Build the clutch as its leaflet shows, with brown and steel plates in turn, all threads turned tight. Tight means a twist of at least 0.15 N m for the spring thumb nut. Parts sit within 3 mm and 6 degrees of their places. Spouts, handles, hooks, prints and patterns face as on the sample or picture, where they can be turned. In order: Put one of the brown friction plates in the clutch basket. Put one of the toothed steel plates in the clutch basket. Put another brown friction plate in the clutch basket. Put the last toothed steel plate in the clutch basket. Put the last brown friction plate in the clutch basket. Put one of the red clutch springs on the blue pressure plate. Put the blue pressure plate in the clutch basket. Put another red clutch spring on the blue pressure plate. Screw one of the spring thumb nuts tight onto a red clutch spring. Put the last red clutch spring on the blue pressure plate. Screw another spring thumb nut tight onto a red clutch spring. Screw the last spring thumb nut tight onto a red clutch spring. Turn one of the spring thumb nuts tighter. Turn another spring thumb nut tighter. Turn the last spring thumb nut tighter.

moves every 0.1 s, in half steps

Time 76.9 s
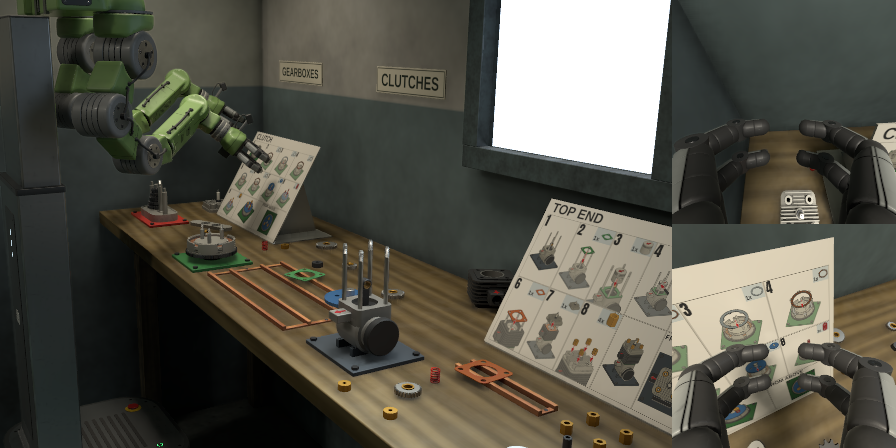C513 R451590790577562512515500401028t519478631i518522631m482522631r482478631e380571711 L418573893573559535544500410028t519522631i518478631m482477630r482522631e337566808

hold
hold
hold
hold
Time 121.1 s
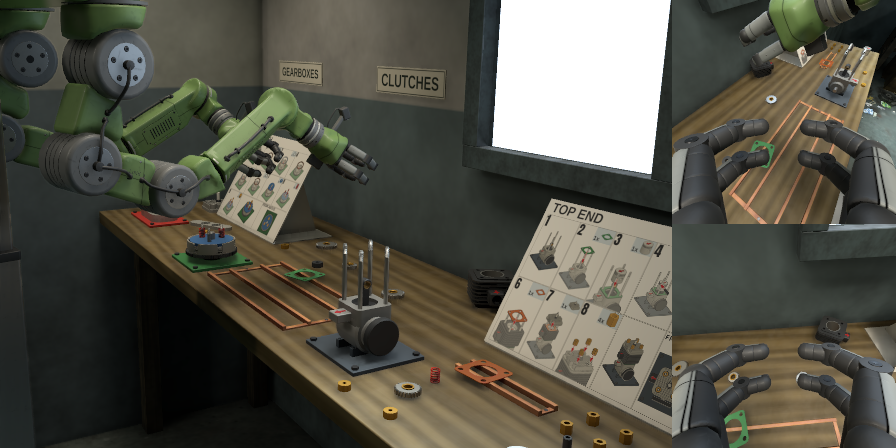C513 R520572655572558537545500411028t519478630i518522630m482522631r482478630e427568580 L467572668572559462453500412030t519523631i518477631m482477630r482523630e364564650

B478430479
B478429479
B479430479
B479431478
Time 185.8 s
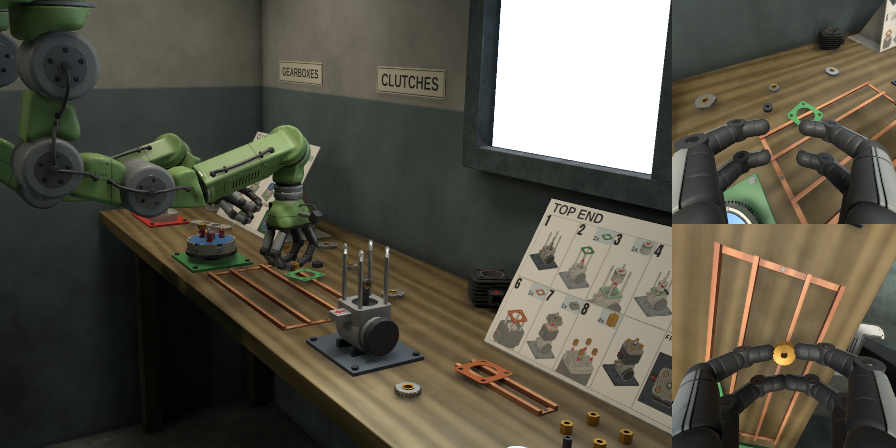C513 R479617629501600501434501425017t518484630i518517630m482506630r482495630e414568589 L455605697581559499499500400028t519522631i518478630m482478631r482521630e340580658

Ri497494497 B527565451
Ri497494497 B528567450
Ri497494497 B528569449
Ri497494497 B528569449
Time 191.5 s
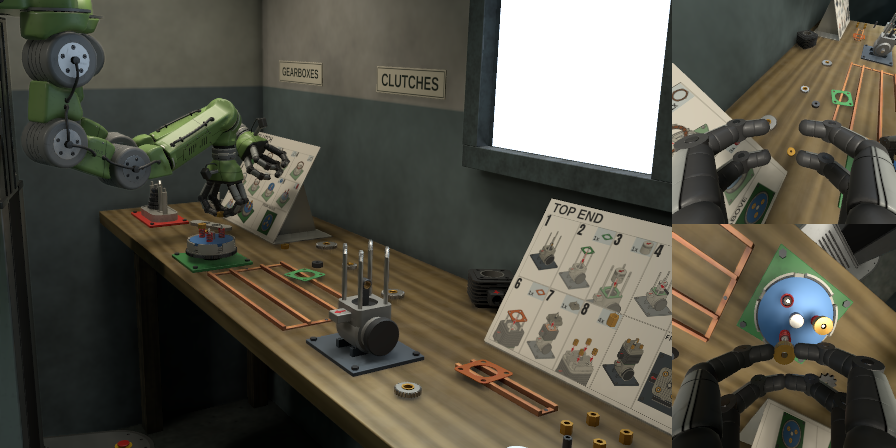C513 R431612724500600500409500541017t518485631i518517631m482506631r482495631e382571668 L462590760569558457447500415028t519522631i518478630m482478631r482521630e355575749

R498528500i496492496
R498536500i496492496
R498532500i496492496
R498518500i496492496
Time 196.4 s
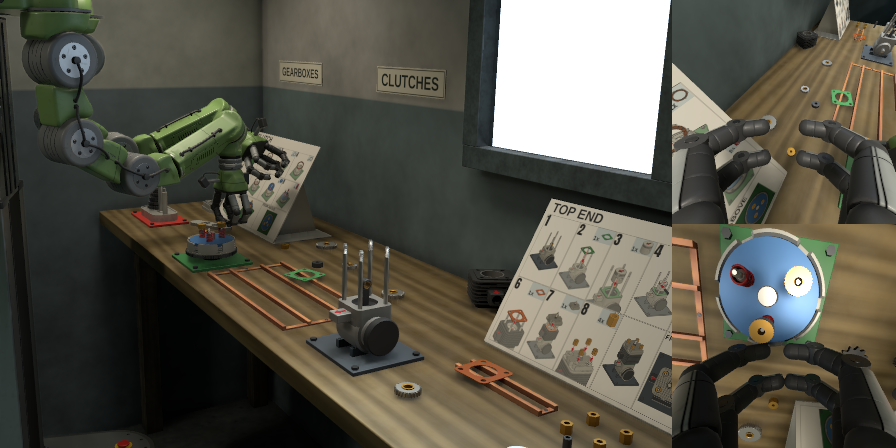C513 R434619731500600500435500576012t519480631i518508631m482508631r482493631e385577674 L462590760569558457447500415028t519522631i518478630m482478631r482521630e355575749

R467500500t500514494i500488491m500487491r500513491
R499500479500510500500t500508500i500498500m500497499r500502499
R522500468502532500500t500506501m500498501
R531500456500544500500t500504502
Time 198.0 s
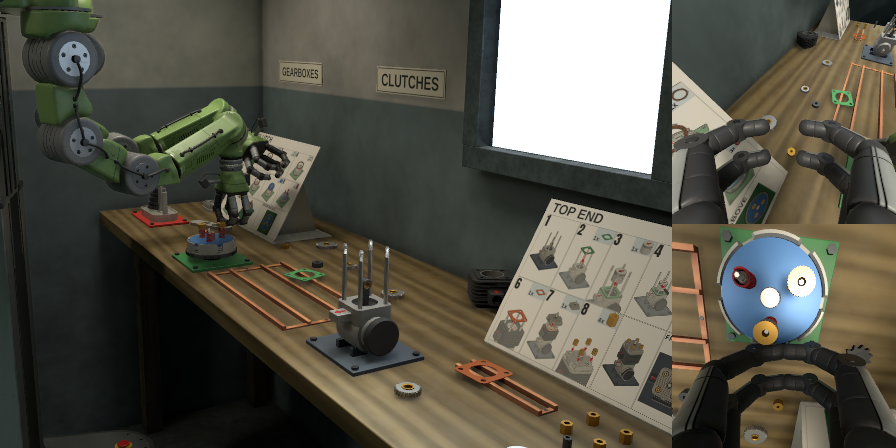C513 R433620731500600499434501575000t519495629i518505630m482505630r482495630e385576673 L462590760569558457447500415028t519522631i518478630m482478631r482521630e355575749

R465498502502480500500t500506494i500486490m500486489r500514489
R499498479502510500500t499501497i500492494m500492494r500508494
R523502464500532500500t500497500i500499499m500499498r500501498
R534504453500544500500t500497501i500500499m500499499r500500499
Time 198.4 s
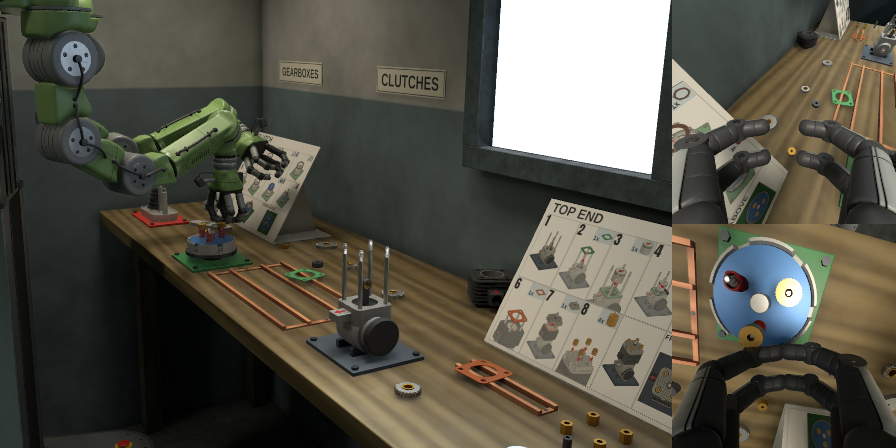C513 R431619731500600500433500574000t518493628i518505630m482506630r482495630e384576672 L462590761569558457447500415028t519522631i518478630m482478631r482521630e355575749

R532504446500546500500t500497501m500499499
R526502445500546500500t500501499i500495496m500494496r500506496
R518502443502544500500t500508493i500483487m500483486r500517486
R511500439500544500500t500517487i500473476m500474476r500526476
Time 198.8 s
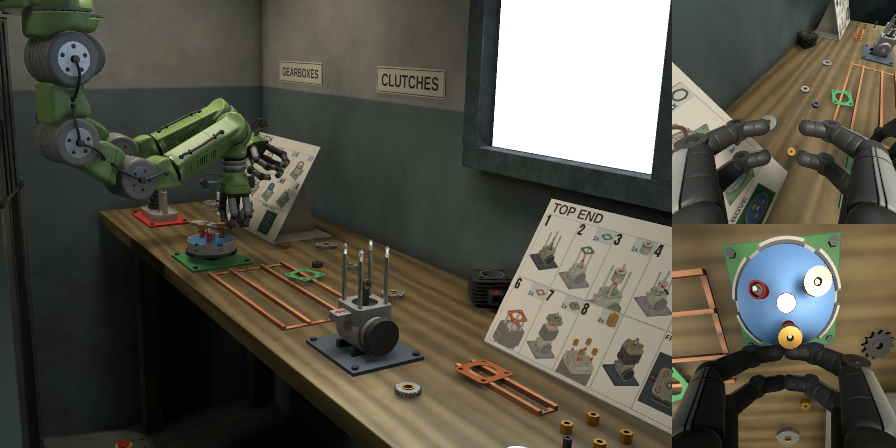C513 R438620722500600500458500591000t518494627i518506629m482506629r482494629e385578668 L462590760569558457447500415028t519522631i518478630m482478631r482521630e355575749

R506500442500540500500t500516488i500472476m500473476r500527476
R505500470500520500500m500473477
R505502503500494500500t500516489i500473478r500527478
R499500545500466500500t500517488i500473477m500472477r500528478
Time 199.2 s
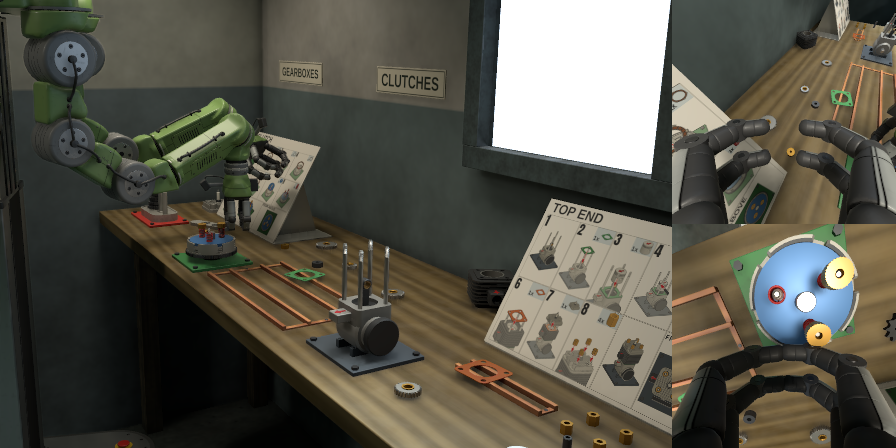C513 R440620716500600500472500596000t518494628i518504628m482505628r482495628e386579666 L462590760569558457447500415028t519522631i518478630m482478631r482521630e355575749

R484500574500446500500i500473477r500528477
R457500582500432500500t501515488i500475478m500474478r500526478
R440498570500432498500t501511491i500480484m500478483r500521483
R444498536502452499500t500507494i500485489m500484488r500516489
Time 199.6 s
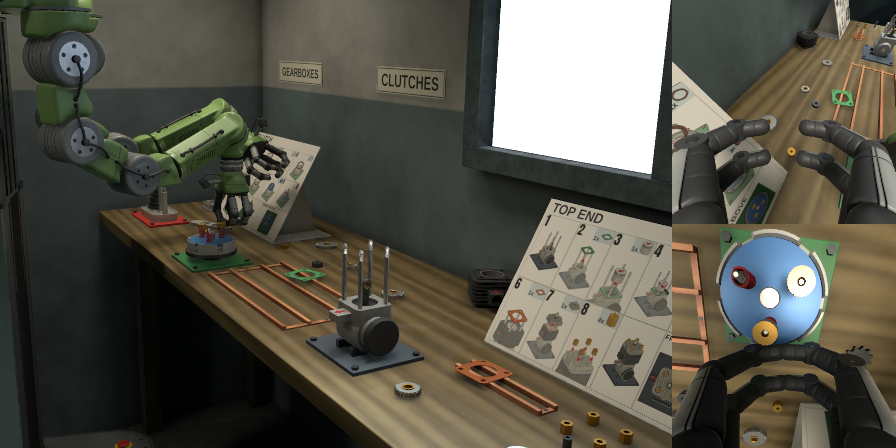C513 R433620731500600499434501575000t519494628i518504629m482505629r482495629e385576673 L462590760569558457447500415028t519522631i518478630m482478631r482521630e355575749

R465498502t499503497i500491494m500490493r500510493
R499498477502510500500t499499500i500498498m500496497r500504497
R525500467500530500500t500497501i500502500m500500499r500499499
R534502453500542500500t501496501r500499500
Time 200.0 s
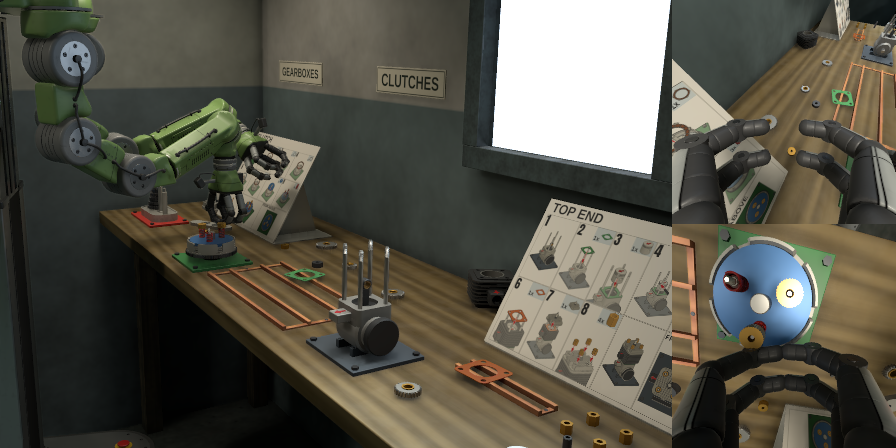C513 R431620731500600500433500574000t518493628i518505629m482506630r482494629e384577672 L462590761569558457447500415028t519522631i518478630m482478631r482521630e355575749

R531500448502546500500
R526500445500546500500t500505496i500489492m500489492r500511492
R518500443500546500500t500513490i500479482m500479482r500521482
R510502441500544500500t500517487i500472475m500474476r500526476
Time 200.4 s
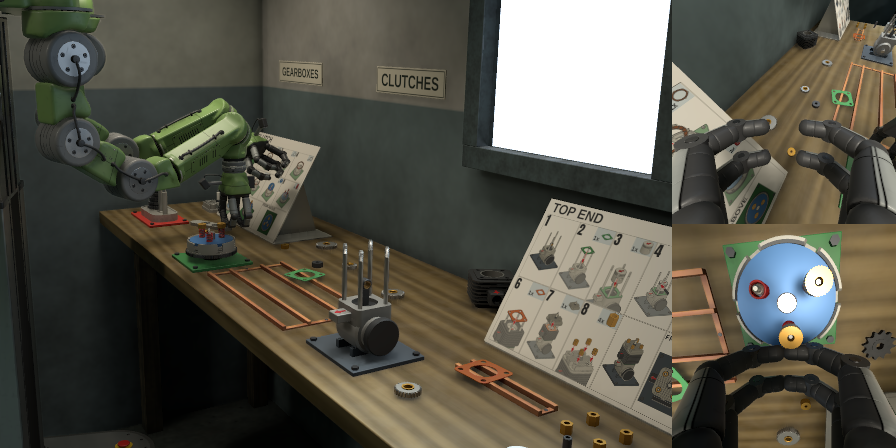C513 R438620722500600500459500591000t518494626i518506629m482506628r482494628e385578668 L462590760569558457447500415028t519522631i518478630m482478631r482521630e355575749

R504502443500540500500t500515489m500473477r500527477
R506500468500520500500t500516489i500474478m500474478r500527478
R507500504500494500500m500473478
R499500545500466500500i500473478r500528478
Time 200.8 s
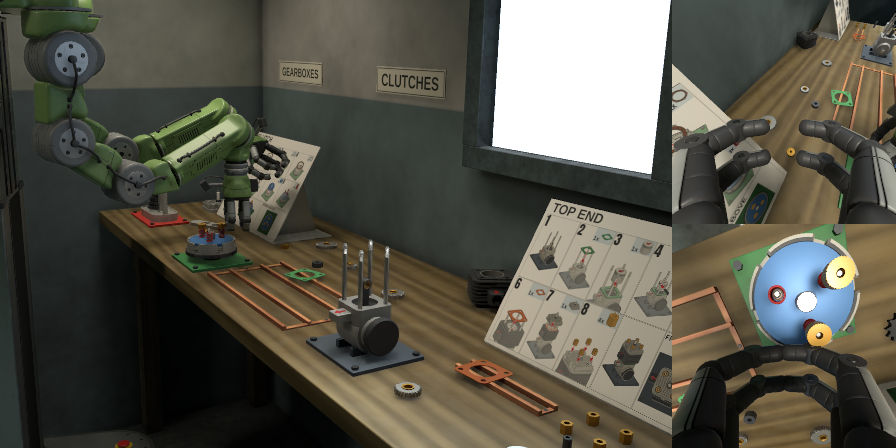C513 R440620716500600500472500596000t518494627i518504628m482505628r482495628e385579666 L462590760569558457447500415028t519522631i518478630m482478631r482521630e355575749

R487500569500450500500t500517488m500472477r500528477
R487500552500462500500t500515489i500475479m500474479r500526478
Rt500512491i500480484m500479483r500521483
R498498500t500507494i500485489m500484488r500516488
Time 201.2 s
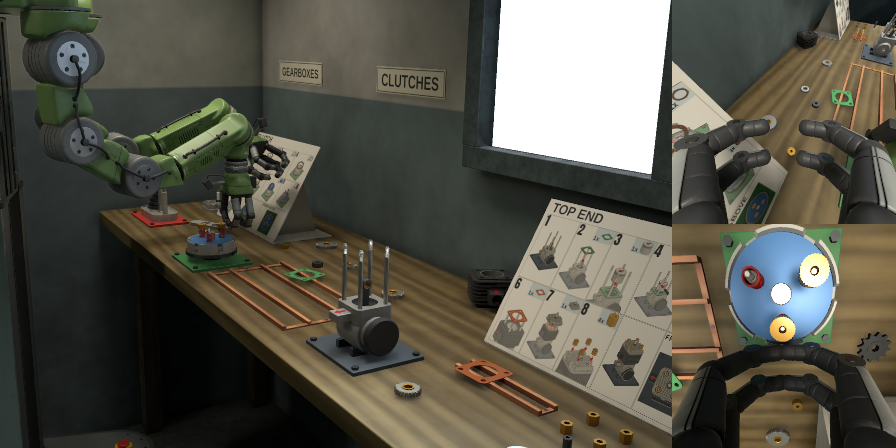C513 R438621726500600499449500586000t518494628i518504629m482505629r482495629e387577672 L462590761569558457447500415028t519522631i518478630m482478631r482521630e355575749

R499496496502500499500t500503497i500491494m500490493r500510493
Rt500499500i500498498m500496497r500504497
R499498498t500497501i500502500m500501499r500499499
R493500502500496500500t500497501i500502500m500501500
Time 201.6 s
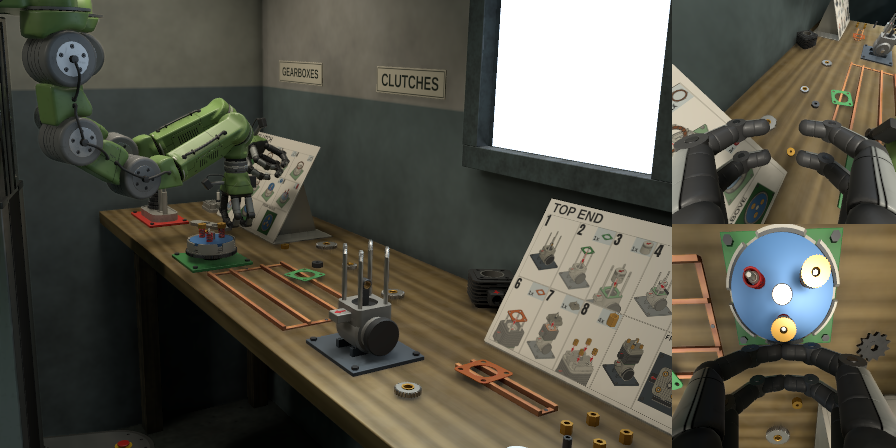C513 R438620726500600500449500586000t518492628i518505629m482506629r482494629e387577671 L462590760569558457447500415028t519522631i518478630m482478631r482521630e355575749

R469500527500470500500
R445498548500446500500t500503499i500495497m500494497r500506497
R444498536500454500500t500512492i500483487m500483487r500517487
R464498504t500501502i500502502m500503502r500498502
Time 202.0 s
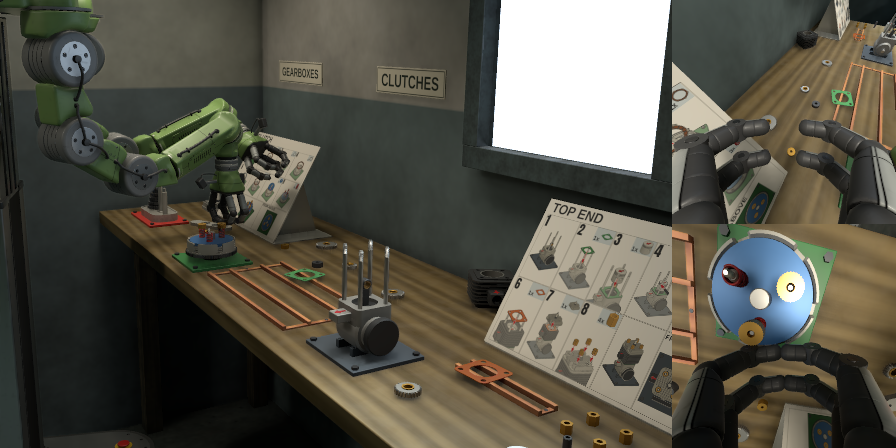C513 R430620733500600500428500570000t518492628i518503628m482506629r482494629e384577674 L462590760569558457447500415028t519522631i518478630m482478631r482521630e355575749

R499498479500510500500i500504503r500497502
R525502467500530502500
R534502453500542500500t500496500i500502499m500503499r500496499
R531500448502546500500t500497499i500500498m500500498r500499498 L498496493502500500500
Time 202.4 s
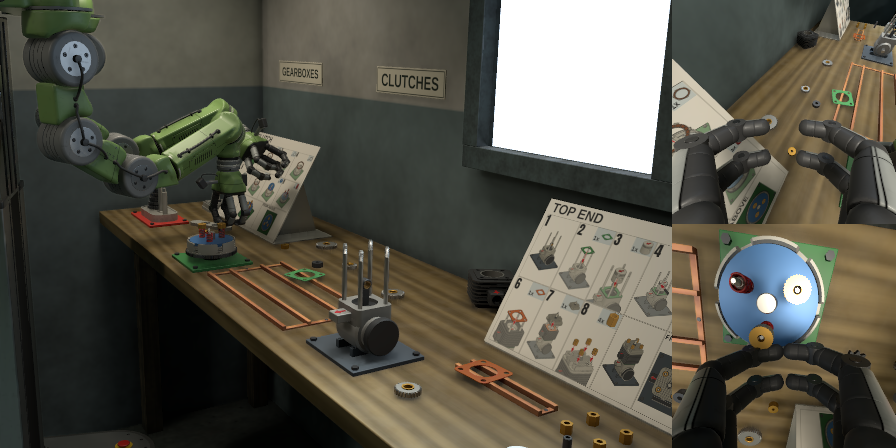C513 R433620729500600500439500579000t518493630i518507630m482509630r482491630e385578672 L462590761569558457447500415028t519522631i518478630m482478631r482521630e355575749

R524500444502546500500t500505495i500489491m500488491r500512491
R518500443500544500500t500514489i500478483m500478483r500523483
R512502441498544500500t500518487i500471475m500475479r500526479
R504502443500540500500t500513491i500472477m500476481r500524482
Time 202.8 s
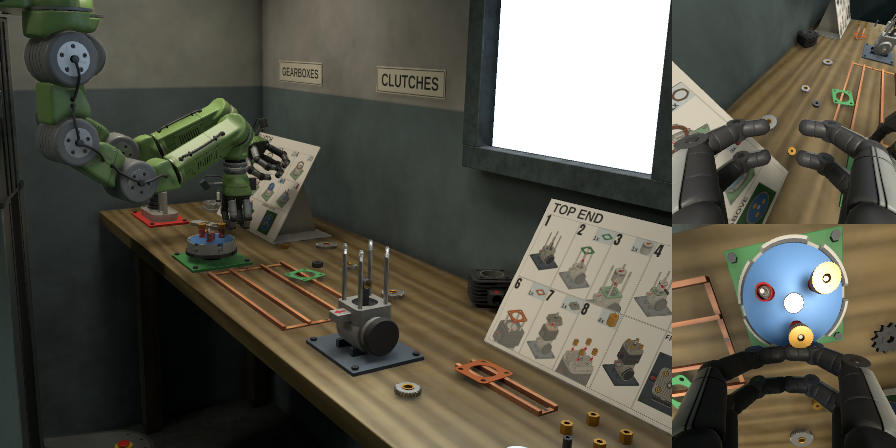C513 R439620719500600500466500594000t518495626i518506627m482506627r482495626e385579667 L462590761568559457447500415028t519522631i518478630m482478631r482521630e355575749

R506500468500518500500t501514490i500474479
R507500504500494500500t501514490m500475481r500524481
R499500545500466500500i500474479m500475480
R482500574500444500500t500515489r500525480
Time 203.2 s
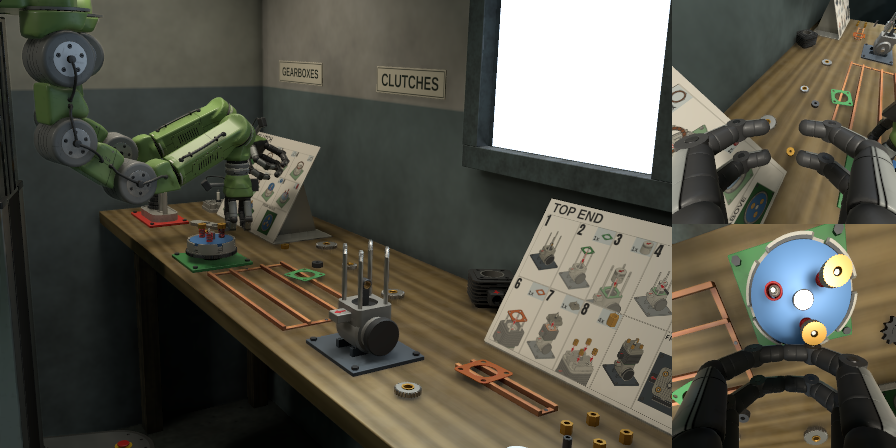C513 R440620719500600500465500594000t519495627i518505628m482506628r482495627e387579668 L462590760569559457447500415028t519522631i518478630m482478631r482521630e355575749

R457500582500430498500t500513490i500476481m500477482r500523482
R439498572500430498500t500510492i500481485m500481486r500518486
R443498538502452500500t500506495i500487490m500486490r500513491
R465498502502480500500t500502498i500493495m500492495r500507495
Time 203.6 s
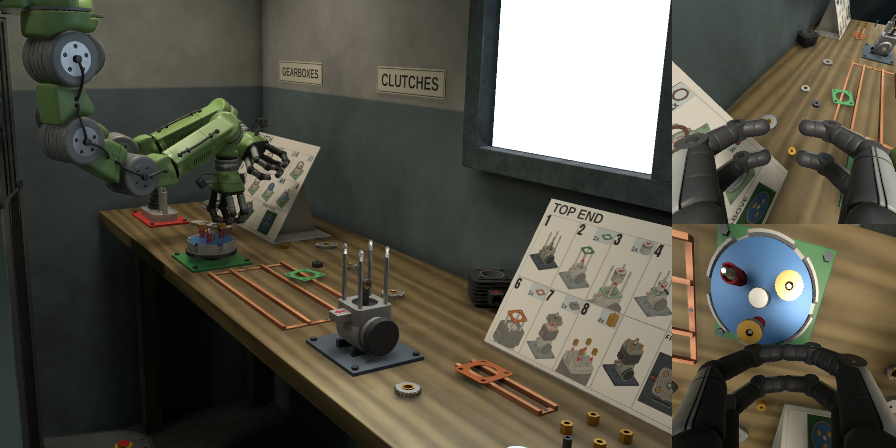C513 R430620733500600499428501569000t519495627i518504628m482506628r482495628e384577674 L462590761568559457447500415028t519522631i518478630m482478631r482521630e355575749

R499498477502510500500t500498501i500499499m500498499r500501499
R525502465500532500500t500495502i500503501m500503501r500497501
R535502451500544500500
R532502446502546500500t500498500i500496497m500497497r500503498
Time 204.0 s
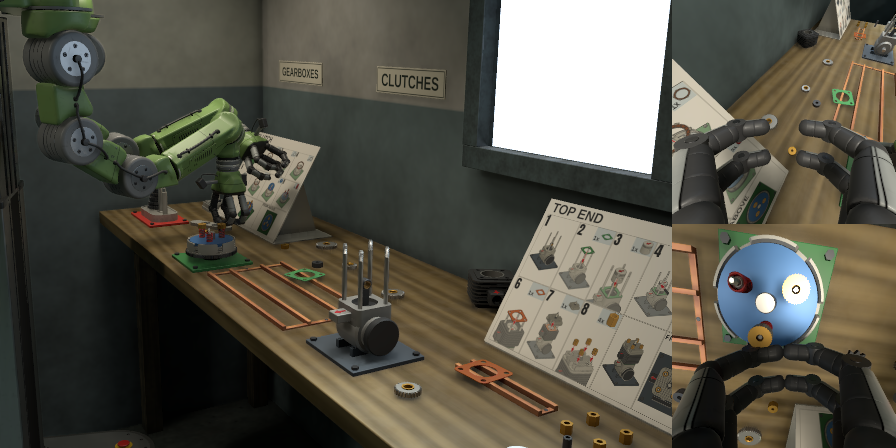C513 R433620729500600499439501579000t519492628i518507629m482508629r482493629e385578672 L462590761568559457447500415028t519522631i518478630m482478631r482521630e355575749

R526502443502546500500t500503498i500492494m500492495r500508495
R519502441500546500500t500510493i500482486m500482487r500518487
R510502441500544500500t500516488i500474477m500475479r500524479
R504500443500540500500i500475479r500525479
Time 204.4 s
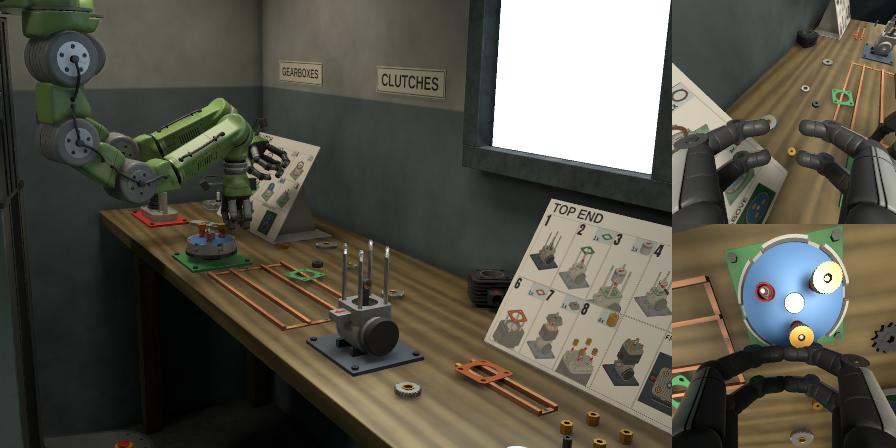C513 R439620719500600500466500594000t519495626i518505627m482506627r482495627e385580667 L462590760568559457447500415028t519522631i518478630m482478631r482521630e355575749

R506500468500520500500t500515490i500475480r500524481
R508502502500494500500i500474480m500475481r500525481
R498502543500464500500m500475480
R482500572500444500500t500516489i500474479r500525480
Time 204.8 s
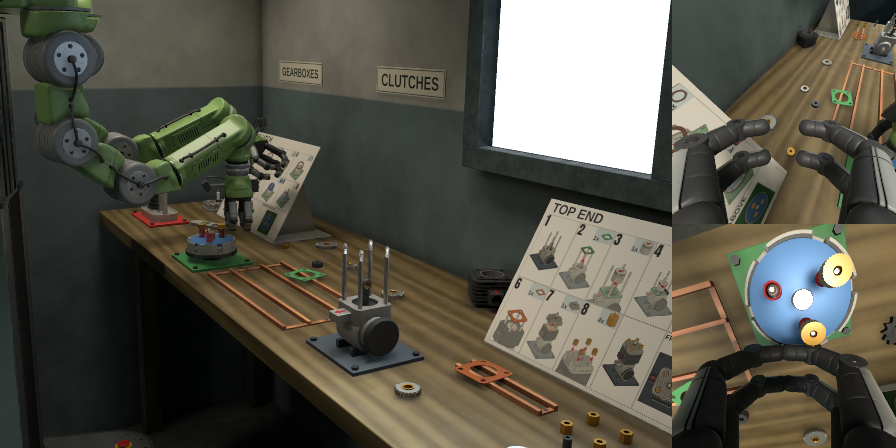C513 R440621719499600500465500594000t519495627i518505628m482506628r482495628e387579668 L462590760569559457447500415028t519522631i518478630m482478631r482521630e355575749

R458498580500432498500t500514489i500476480m500477480r500523481
R440500570500432498500t500510492i500481485m500481486r500518486
R443500538500452500500t500506495i500486490m500486491r500513491
R465498502502480500500t500502498i500492495m500492495r500507495
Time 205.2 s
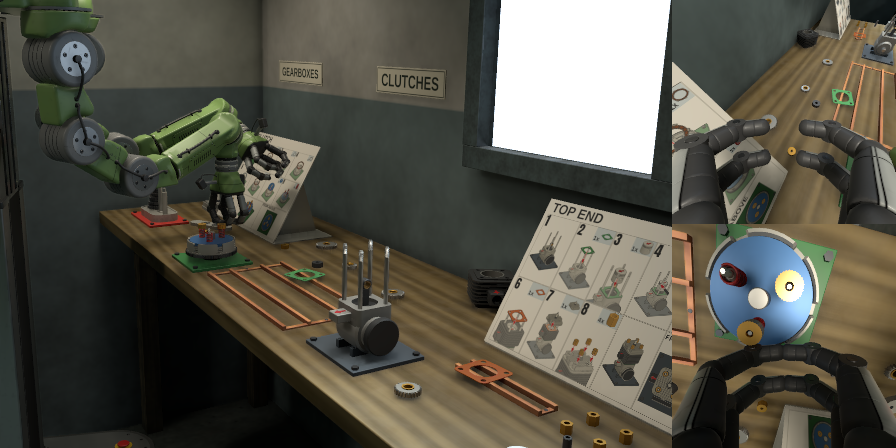C513 R430621733500600499428501570000t519494628i518504628m482506628r482495628e384577674 L462590761568559457447500415028t519522631i518478630m482478631r482521630e355575749

R499496477502510500500t500498500i500499498m500498498r500501498
R525500465502532500500t500496502i500503501m500503501r500497501
R537502451500544500500t500495502
R533506440500546500500
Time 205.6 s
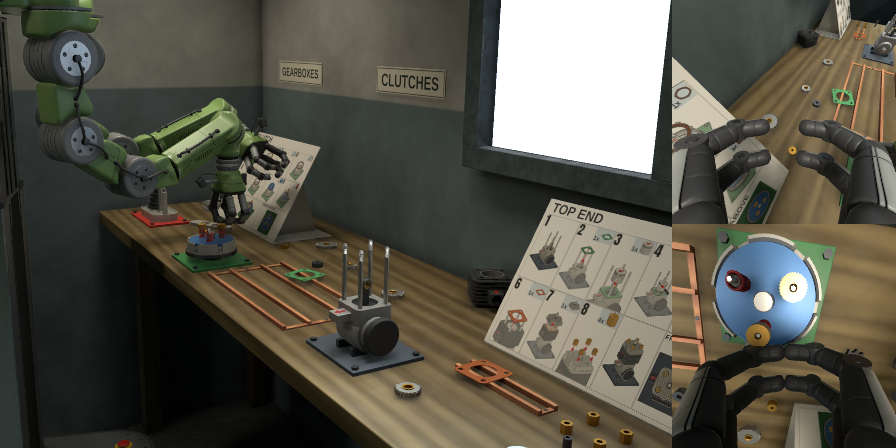C513 R433620730500600500439500579000t519494627i518508629m482508629r482493629e385578672 L462590761569559457447500415028t519522631i518478630m482478631r482521630e355575749

R526506436500546500500t500498501i500495497m500495497r500505497
R520504437502544500500t500506496i500484488m500483488r500517489
R511500439502544500500t500514489i500474477m500475479r500525479
R507504440500540500500t500515488i500468473m500475479r500525479
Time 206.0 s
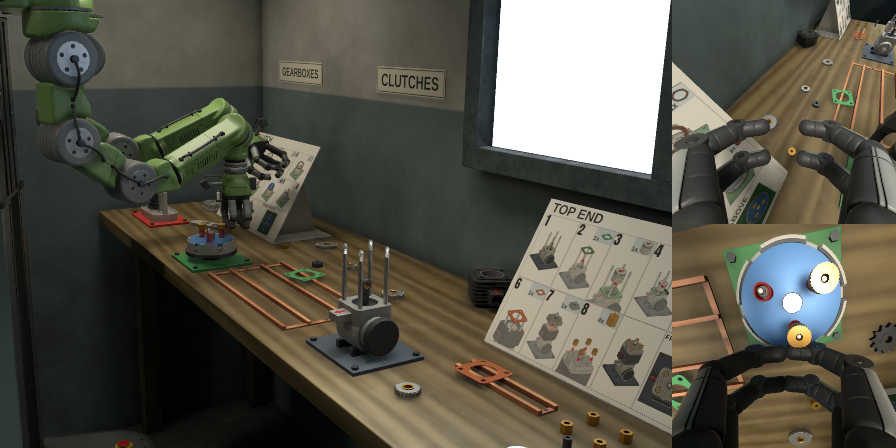C513 R439620719500600500466500594000t519496625i518508628m482506628r482495627e385580667 L462590761568559457447500415028t519522631i518478630m482478631r482521630e355575749

R506502467500520500500t500512491i500472477r500525480
R508500502500494500500t500513491i500473480
R498500543500464498500m500474479
R488500567500448498500t499515490i500474480
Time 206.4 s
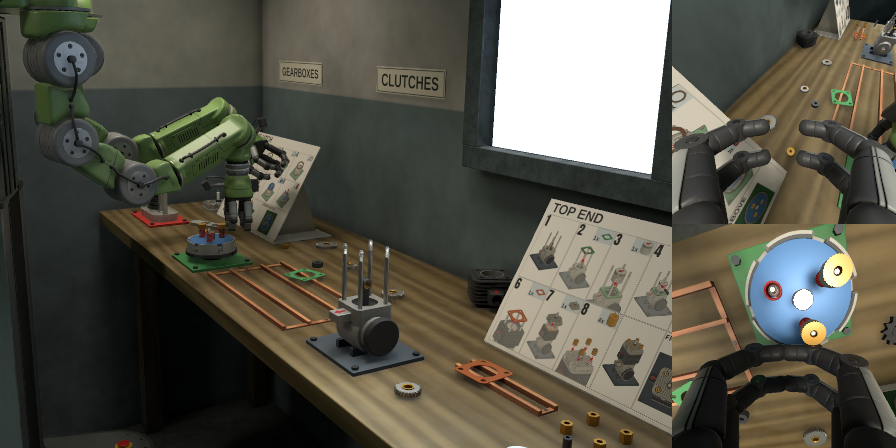C513 R440621719500600500465500594000t519495627i518505628m482506628r482495628e387580668 L462590760569559457447500415028t519522631i518478630m482478631r482521630e355575749

R487500552500462500500t499513490i500476481m500476481r500523481
Rt499509493i500481486m500481486r500519486
Rt500506495i500487490m500486490r500513490
R499496494502500499500t500501498i500493495m500492495r500507495
